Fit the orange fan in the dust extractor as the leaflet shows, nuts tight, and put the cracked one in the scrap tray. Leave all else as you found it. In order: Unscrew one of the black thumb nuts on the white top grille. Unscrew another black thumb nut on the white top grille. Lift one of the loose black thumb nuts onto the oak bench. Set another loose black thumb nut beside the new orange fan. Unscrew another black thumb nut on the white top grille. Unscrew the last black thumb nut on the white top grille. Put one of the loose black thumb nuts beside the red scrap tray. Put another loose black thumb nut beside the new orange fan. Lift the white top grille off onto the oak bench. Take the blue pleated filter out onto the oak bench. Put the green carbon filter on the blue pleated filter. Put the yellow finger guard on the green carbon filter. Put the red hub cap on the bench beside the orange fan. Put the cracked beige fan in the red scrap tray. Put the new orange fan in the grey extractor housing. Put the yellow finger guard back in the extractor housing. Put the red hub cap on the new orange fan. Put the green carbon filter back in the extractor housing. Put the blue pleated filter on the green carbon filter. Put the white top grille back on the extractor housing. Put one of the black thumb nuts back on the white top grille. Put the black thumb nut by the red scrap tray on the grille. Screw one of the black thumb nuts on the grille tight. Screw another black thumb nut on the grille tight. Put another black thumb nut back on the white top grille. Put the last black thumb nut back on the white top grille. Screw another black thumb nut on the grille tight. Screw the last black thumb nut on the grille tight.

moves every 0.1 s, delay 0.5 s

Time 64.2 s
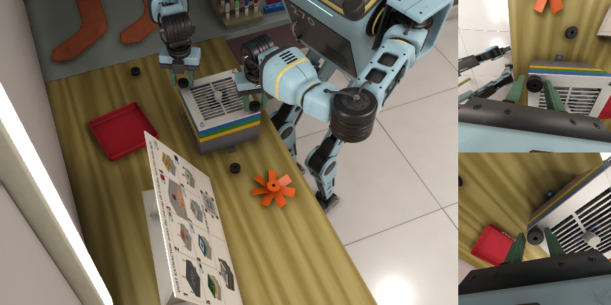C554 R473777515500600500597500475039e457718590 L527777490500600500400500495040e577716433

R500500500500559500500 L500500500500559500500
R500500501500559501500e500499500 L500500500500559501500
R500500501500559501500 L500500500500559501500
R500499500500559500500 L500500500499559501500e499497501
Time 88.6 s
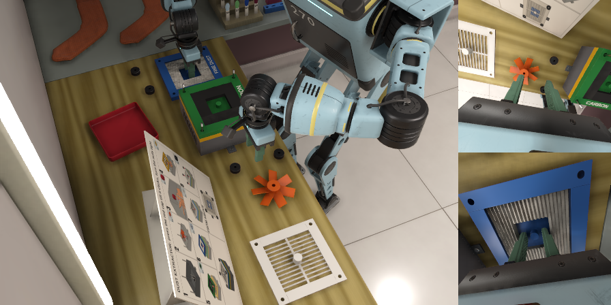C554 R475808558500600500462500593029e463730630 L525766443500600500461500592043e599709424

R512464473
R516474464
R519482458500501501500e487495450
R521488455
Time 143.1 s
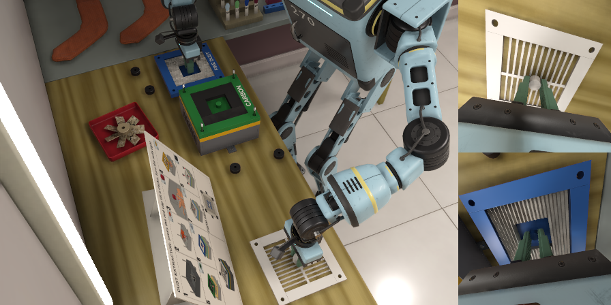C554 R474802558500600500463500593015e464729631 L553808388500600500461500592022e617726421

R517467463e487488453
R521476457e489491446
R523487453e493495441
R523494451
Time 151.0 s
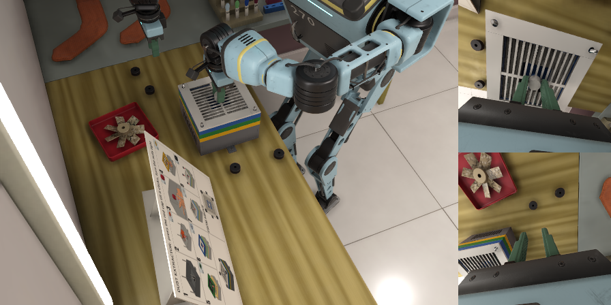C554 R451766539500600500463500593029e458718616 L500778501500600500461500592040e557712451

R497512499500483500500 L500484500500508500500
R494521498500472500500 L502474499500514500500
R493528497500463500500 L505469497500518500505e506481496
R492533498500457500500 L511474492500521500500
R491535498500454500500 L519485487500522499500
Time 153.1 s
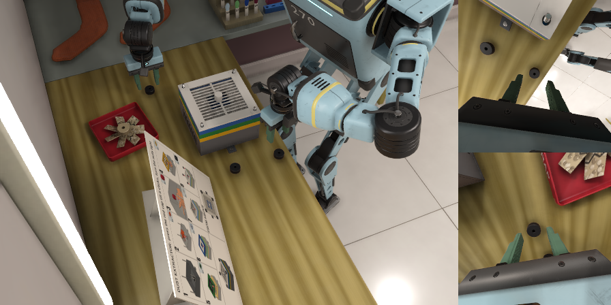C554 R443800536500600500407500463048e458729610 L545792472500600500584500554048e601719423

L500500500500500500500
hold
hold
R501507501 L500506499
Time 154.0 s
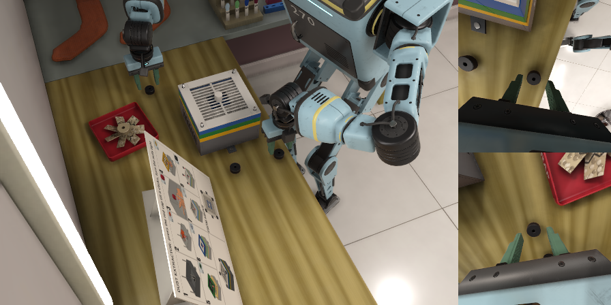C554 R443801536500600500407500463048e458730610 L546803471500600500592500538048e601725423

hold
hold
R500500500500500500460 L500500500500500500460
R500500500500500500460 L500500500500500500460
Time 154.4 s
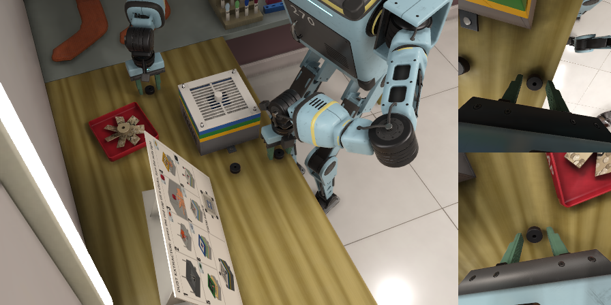C554 R443807537500600500407501463048e458732609 L545809471500600500592500538048e600727424

R500500500500500500460 L500500500500500500460
L500500500500500500469
hold
hold
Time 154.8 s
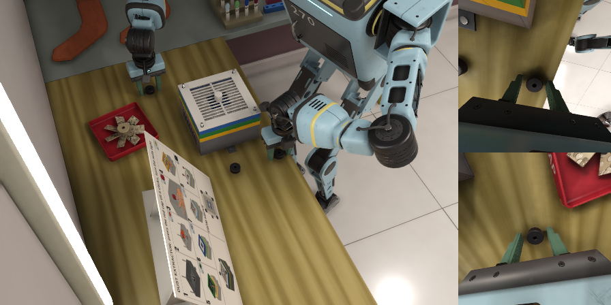C554 R443808537500600500407500463048e458733609 L546809471500600500592500538048e600727424

R500494500500493500500 L500494500500491500500
R500487500500485500500 L500487500500481500500
R501477499500475500500 L499478500500469500500
R503470499500466500500 L499472501500459499500e503490498
R505465496500459500500 L497468503501453499500e499487499
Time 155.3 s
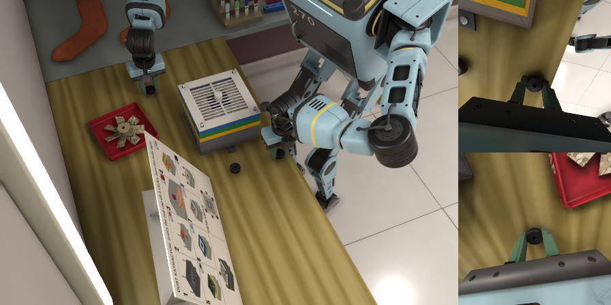C554 R443808537500600500407500463029e458733609 L546809471500600500592500538030e600727424

R508465494500455500500 L495468505501450500500e498487499
R512467492501453499500 L494469507500449500500
R514467489500453500500e498484493 L492470508500449499500
R518471487500453500500e498485490 L490472511501449499500
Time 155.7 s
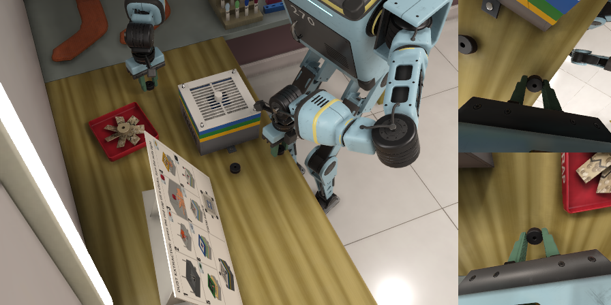C554 R443801536500600500421500439029e458730610 L545802471500600500574500567030e601726423

R522473484500452499500e498488487 L487473512500449500500
R526476482501453499500e498491483 L486475514500449500500
R528478480500453500500e499491480 L485476516501449499500
R530479478500453500500e499491477 L482477518501448499500
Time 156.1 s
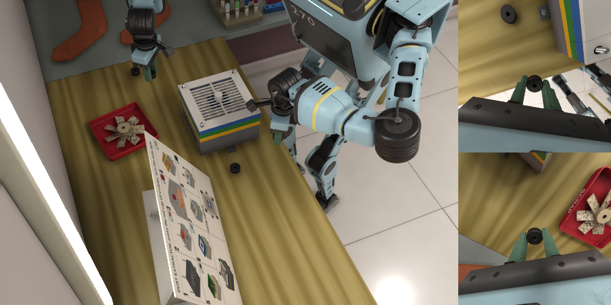C554 R448784533500600500484500401029e457723609 L543787474500600500501500600030e599720423

R530480478500454499500e500491476 L481478519500449500500
R528483481500457499500 L482480519500451500500
R524482483500463500500 L482480517500455500500
R518489488500473500500 L487487514501466500500
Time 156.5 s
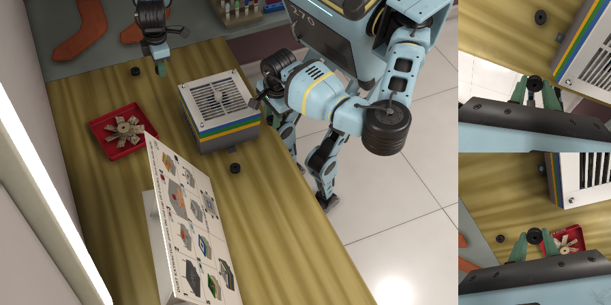C554 R459774525500600500552500415029e456718602 L537776480500600500432500573030e591716426

R511492491500482500500 L491491509500477500500
R506496496500491500500 L495495505500488500500
hold
hold
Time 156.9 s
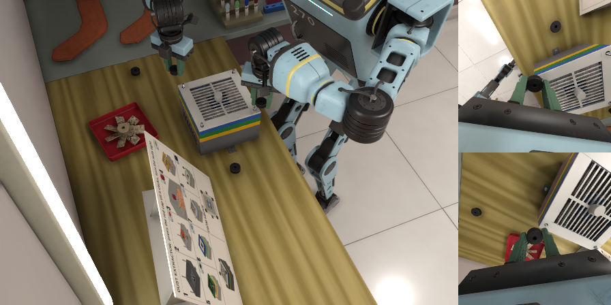C554 R471766517500600500592500462029e457715592 L529767488500600500401500510030e580711431

hold
hold
R500507500500496500500 L500507500500497500500e500500500
R500514500500492500500 L500515500500494500500
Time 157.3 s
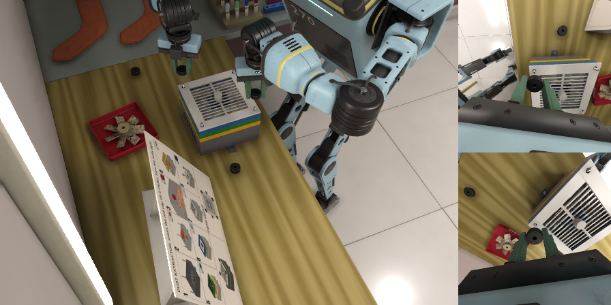C554 R474763515500600500598500478029e457714589 L526764490500600500401500489030e577710433

R499520500500490500500 L501520500500491500500
R499520499500490500500 L501521500500491500500
R500516499500493500500 L500517500500494500500
R500512500500496500500 L500511500500497500500
R500509500 L500508500
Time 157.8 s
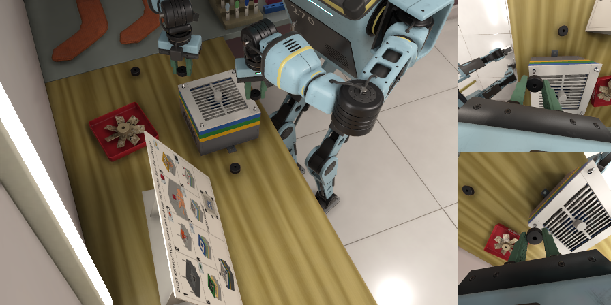C554 R474765515500600500598500482029e457714589 L526766490500600500401500486030e577710433

R500508500 L500508500
R500507500e500500500 L500508500
R500507500 L500507500
L500504499
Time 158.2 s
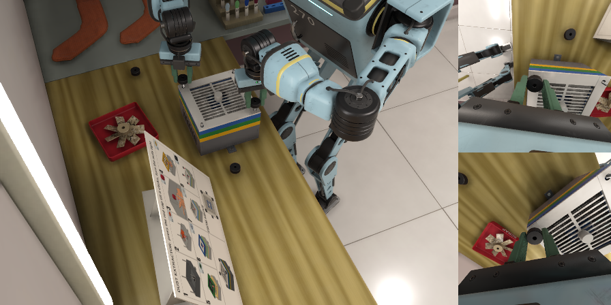C554 R474773514500600500600500493029e457718589 L526774490500600500403500476030e577714433

hold
hold
R500504500500505500500 L500503499500505501500
R500504500500514500500 L500503499500514501500
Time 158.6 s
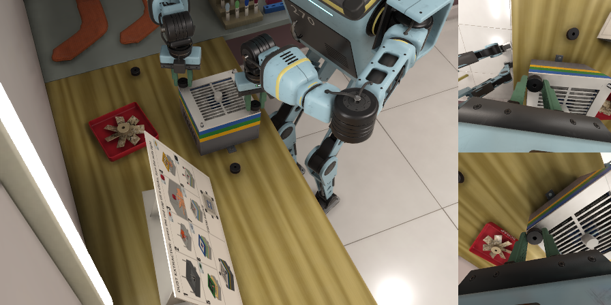C554 R474776515500600500600500494030e457720589 L526777491500600500403500475030e577716433

R500504500500533500500 L500503499500533501500e500499500
R500504500500550500500 L500503499500550501500
R500504500500558500500e500501500 L500503499500558501500
R500504500500561500500 L500503499500560501500
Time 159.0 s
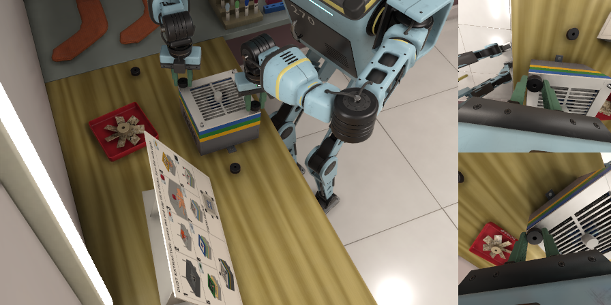C554 R474776515500600500600500492029e457719589 L526777491500600500403500478030e577716433

R500504500500561500500 L500503499500561501500e501499499
R500504500500561500500 L499503499500561502500
R500504500500561500500e500502501 L499503499500561502500
R500504500500561501500e500500501 L499503499501561501500
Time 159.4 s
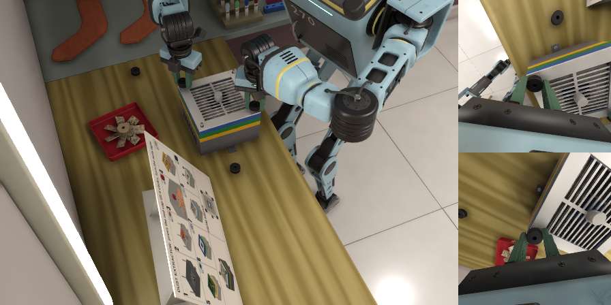C554 R474776515500600500576500434029e457720589 L527777491501600500408501540030e577716433

R500504500500561501500e500501501 L499503499501561501500
R500504500500561501500e500503501 L500503499501561501500
R500504501500561501500e500504501 L500503499501561501500
R500504501500561501500e500504501 L500503499501561501500
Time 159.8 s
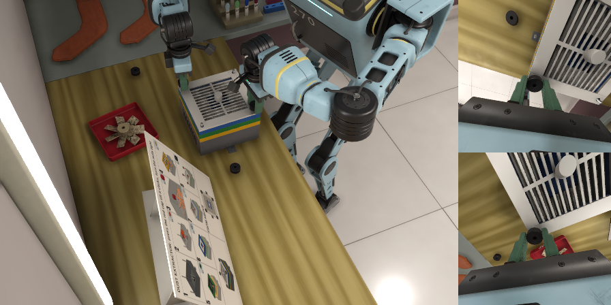C554 R474776514500600500496500400029e457721589 L527777490501600499473501596030e576715433

R500504501500561501500e500503501 L499503499501561501500
R500504501500560501500e500502501 L500503499501560501500
R500504501500561501500 L500503499501561501500
R500504501501561501500 L500503499501561501500e501499500
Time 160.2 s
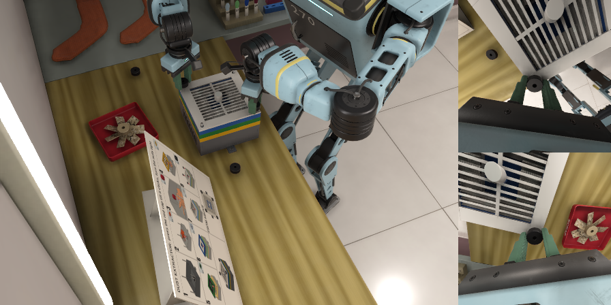C554 R474776514501600500420501440029e457721589 L526777490500600499558500582030e576715433

R501504501501561501500 L500503499500561501500
R501503501501561501500 L500503499500561501500
R501503501501561501500e500502499 L500503499501561501500
R501503501501561501500 L500503499501561501500
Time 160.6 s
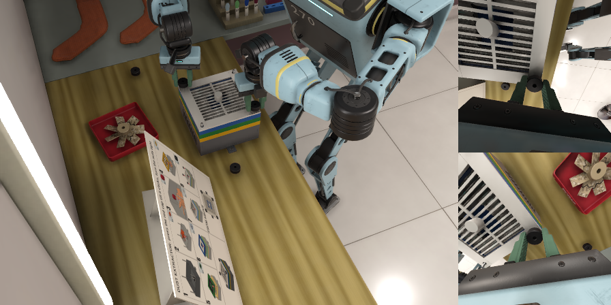C554 R474776514501600499401501513029e457722590 L526777490500600499598500518030e577714433

R501503501501560501500 L500503499501561501500e501499500
R501503501501561500500 L500503499501561501500
R501503500501561500500e500501500 L500503499501561501500
R501503500501557500500 L500503499501557501500
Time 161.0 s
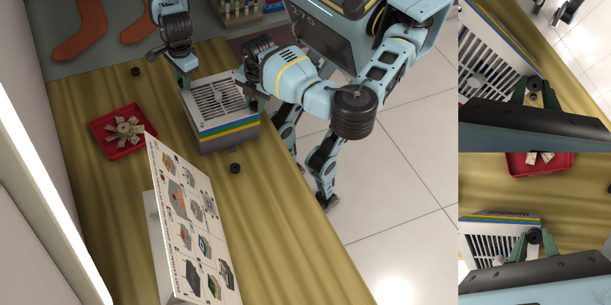C554 R474776514500600499457501590029e457724590 L526777490500600499568499427030e576714433

R501503500501536500500 L500503499501536500500
R501503500501514500500 L500503499500514500500
hold
hold
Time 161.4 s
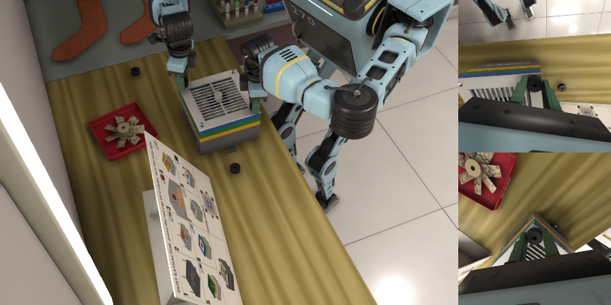C554 R474776515500600499543501590029e457724590 L526777490500600499486500401030e576713433

R501503500501492500510 L500503499501491500510
R501503499501481500500 L500503499501481500500e501499500
R500503499501464500500 L500502499500465500500
R499500500500450500500 L499499500500450500500
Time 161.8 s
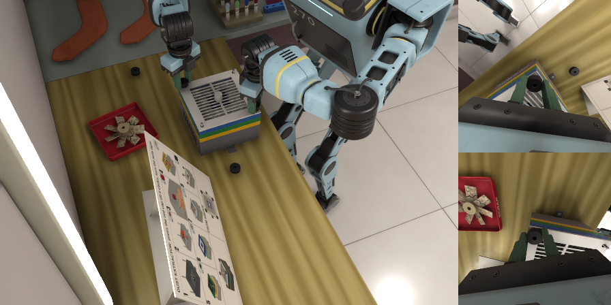C554 R474776515500600499569501572029e457725590 L526777490500600500456500410030e577714433

R500501501500444499500 L500500501500443500500
R500500500501443500500e499495499 L500500500500442500500e500499500
R500500500501442500500 L500500500501442500500
R500499500500442500500 L500500500501442499500
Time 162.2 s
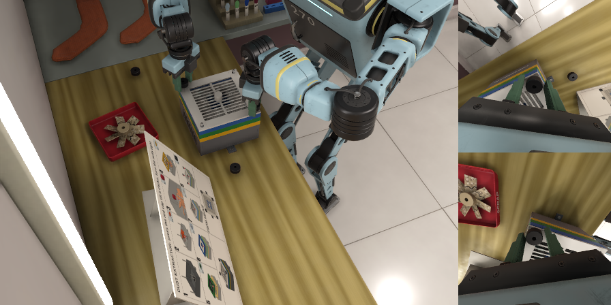C554 R474777514500600500546500589039e457725589 L526778490500600500483500402040e577713433

R500500500500442499500 L500500500500442499500e499500501
R500501500501441500500 L500500500500442499500
R500500500501442500500 L500500500500442500500
R501500500500442500500e499496500 L501501500500442500500e500500500
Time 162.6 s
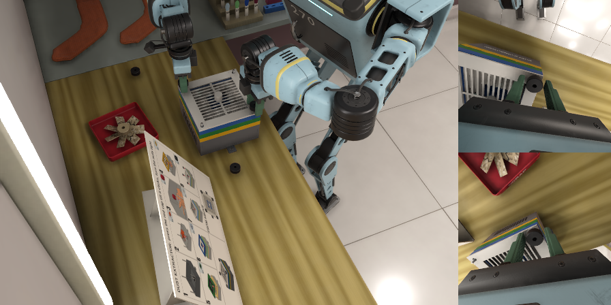C554 R474777514500600500475500597039e457724589 L526778490500600500554500416040e577714433

R500500500500442499500 L500500500500442499500
R500500501500442500500 L500500501501442499500
R500500500500442500500 L500500500500442500500e500500500
R500500499500442500500 L500501499500442500500
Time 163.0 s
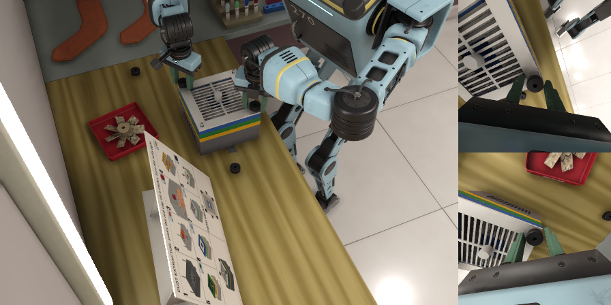C554 R474777514500600500406500535039e457723589 L526778490500600500600500496040e577715433

R500500499500442500500e500495499 L500500500500442500500
R500501500501442500500 L500500500501442499500
R500500500501442500500 L500500501501442499500e500500500
R500501500500442500500 L500501500500442499500
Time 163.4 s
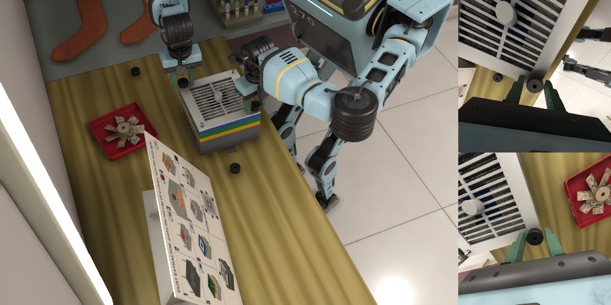C554 R474777515500600500412500452039e457722590 L526778490500600500569500573040e577715433

R500500500500442500500 L500500500500442500500
R500500501500442500500e500497501 L500500500500442500500e501501499
R500500500500442500500 L500500500500442500500
R499500500500442500500 L500500500500442500500
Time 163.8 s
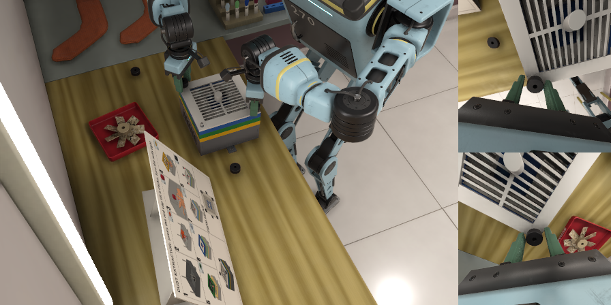C554 R474777514500600500469500405039e457721589 L526778490500600500501500600040e577715433

R500500500501444499500 L500501500501445500500e500501500
R500500500501465500500 L500500500501465500500
R500500500500491500460 L500500500500491500460
R500500500500521500500e500498501 L500500500500521500500
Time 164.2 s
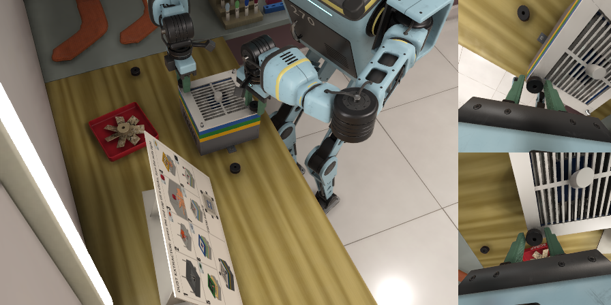C554 R474777514500600500560500420039e457720589 L526778490500600500418500558040e577716433

R500500500500545500500 L500500500500544500500
R501500500500556500500 L500500500500556500500
R501500500499558500500e500500501 L500500500500558500500e499498500
R501500500500558501500 L500500500500558501500
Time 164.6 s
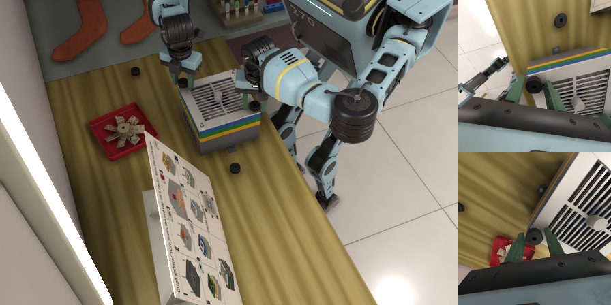C554 R474777514500600500592500460039e457721589 L526778490500600500400500510040e577716433

R501500500500557501500 L500500500500558501500
R501500500499558501500 L500500500500558501500e500498500
R501500500500558501500e500500500 L501500500500558501500
R501500499500558501500 L501500499500558501500
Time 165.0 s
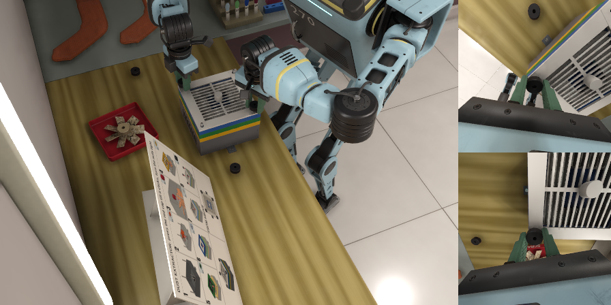C554 R474777514500600500549500413030e457721589 L526778490500600500426500568030e577716433

R501500499500558501500 L501500499500558501500
R500500499500558501500e500501500 L500500499500558501500e501499499
R500500499500558501500 L500500499500558501500
R500500499500558501500 L500500499500558501500
